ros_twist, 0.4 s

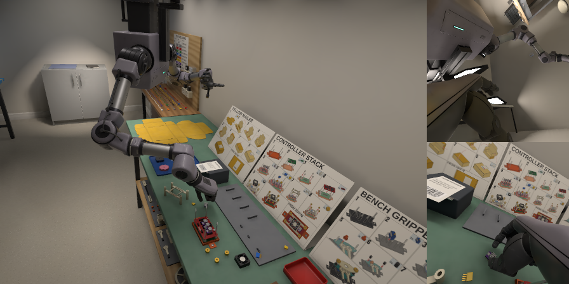R 425 -441 49, -6 14 -99, 92 39 0, 9, tips 15 29 125, 22 64 126, 5 43 74, -11 40 66, -27 38 60. L 358 107 416, 74 -64 18, 66 65 -39, 96, tips 15 12 123, 26 -105 124, 5 -106 125, -16 -106 122, -40 -102 103. Base. Camera 535 -1269 727, -10 89 -44, 99 15 7

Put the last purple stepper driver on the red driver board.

right_twist: {linear: {x: -0.009, y: 0.005, z: 0.000}, angular: {x: 0.06, y: 0.00, z: -1.29}}
right_gripper: {position: 0.009}
right_thumb: {thumb_x: 0.000, thumb_y: 0.000, thumb_z: 0.000}
right_index: {index_x: 0.000, index_y: 0.000, index_z: 0.000}
right_middle: {middle_x: 0.000, middle_y: 0.000, middle_z: 0.000}
right_ring: {ring_x: 0.000, ring_y: 0.000, ring_z: 0.000}
right_little: {little_x: 0.000, little_y: 0.000, little_z: 0.000}
left_twist: {linear: {x: 0.000, y: 0.000, z: 0.000}, angular: {x: 0.00, y: 0.00, z: 0.00}}
left_gripper: {position: 0.096}
left_thumb: {thumb_x: 0.000, thumb_y: 0.000, thumb_z: 0.000}
left_index: {index_x: 0.000, index_y: 0.000, index_z: 0.000}
left_middle: {middle_x: 0.000, middle_y: 0.000, middle_z: 0.000}
left_ring: {ring_x: 0.000, ring_y: 0.000, ring_z: 0.000}
left_little: {little_x: 0.000, little_y: 0.000, little_z: 0.000}
cmd_vel: {linear: {x: 0.000, y: 0.000}, angular: {z: 0.000}}
